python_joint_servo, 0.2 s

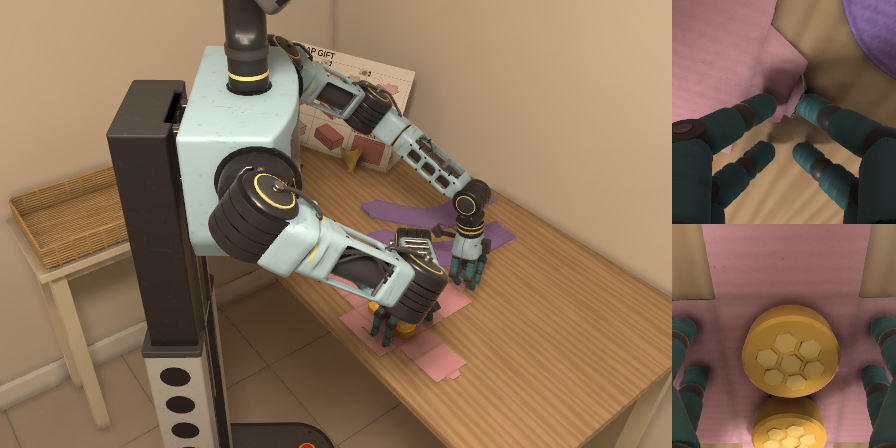R joints 56 -3 -108 69 -118 65 49, 346 72 14, 0 0 -100, -82 -57 0, 109, tips 19 -63 131, 19 63 131, -19 63 132, -19 -63 132. L joints 52 33 -84 66 67 -57 -89, 515 207 18, 8 -9 -99, 56 83 -2, 12, tips 18 16 131, 19 -12 130, -19 -14 131, -19 14 131. Torso joints 823. Base. Camera 140 -907 1032, 4 79 -61, 100 -4 3
right.servo_j([0.985, -0.048, -1.890, 1.210, -2.068, 1.139, 0.854])
right.gripper.move(0.109)
right.move_thumb(0.019, -0.063, 0.131)
right.move_index(0.019, 0.063, 0.131)
right.move_middle(-0.019, 0.063, 0.132)
right.move_ring(-0.019, -0.063, 0.132)
left.servo_j([0.907, 0.582, -1.467, 1.144, 1.177, -0.988, -1.549])
left.gripper.move(0.012)
left.move_thumb(0.018, 0.016, 0.131)
left.move_index(0.019, -0.012, 0.130)
left.move_middle(-0.019, -0.014, 0.131)
left.move_ring(-0.019, 0.014, 0.131)
torso.move(0.823)
base.move(0.000, 0.000, 0.000)

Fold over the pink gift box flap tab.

right.servo_j([0.973, -0.052, -1.894, 1.189, -2.071, 1.123, 0.847])
right.gripper.move(0.112)
right.move_thumb(0.019, -0.064, 0.131)
right.move_index(0.019, 0.064, 0.131)
right.move_middle(-0.019, 0.063, 0.130)
right.move_ring(-0.019, -0.066, 0.131)
left.servo_j([0.913, 0.589, -1.529, 1.252, 0.985, -1.004, -1.348])
left.move_thumb(0.018, 0.014, 0.131)
left.move_index(0.019, -0.014, 0.131)
